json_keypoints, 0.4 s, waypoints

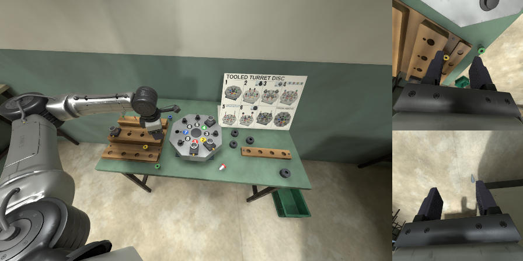R 322 -411 263, 0 0 -100, 62 -79 0, 61. L 367 390 166, 0 0 -100, -56 -83 0, 47. Base. Head 40 54. Camera 216 47 629, 46 38 -80, 64 -77 0
{"right": {"points": [322.0, -411.2, 383.2, 297.2, -379.3, 263.2, 346.8, -442.7, 263.2]}, "left": {"points": [366.9, 389.6, 286.0, 348.1, 361.9, 165.9, 385.8, 417.9, 166.1]}, "base": [0.0, 0.0, 0.000], "head": [0.696, 0.934]}

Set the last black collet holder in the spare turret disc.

{"right": {"points": [322.2, -411.0, 383.4, 297.4, -379.2, 263.4, 347.1, -442.7, 263.4]}, "left": {"points": [321.7, 493.7, 273.1, 319.7, 460.0, 153.1, 324.1, 527.3, 153.1]}, "base": [0.0, 0.0, 0.001], "head": [0.694, 0.935]}
